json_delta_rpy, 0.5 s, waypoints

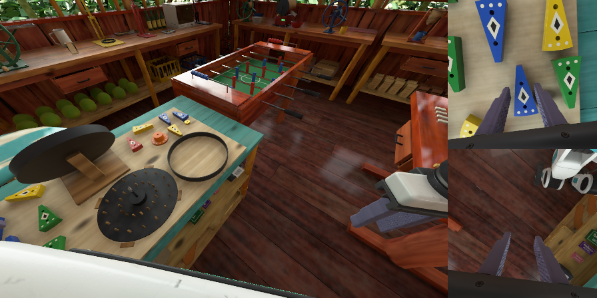R 299 -300 191, 0 0 -100, 0 100 0, 46. L 139 751 44, 0 -1 -100, -87 49 0, 46. Base. Head 9 49. Camera 147 13 556, 65 11 -75, 16 -99 0

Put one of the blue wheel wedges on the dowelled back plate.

{"left": {"position": {"x": -0.2, "y": -0.3, "z": 2.4}, "rotation": {"roll": 0.5, "pitch": 0.0, "yaw": 0.0}, "grip": 0.00}, "base": {"forward": -0.3, "left": 0.0, "turn_left": 0.0}}
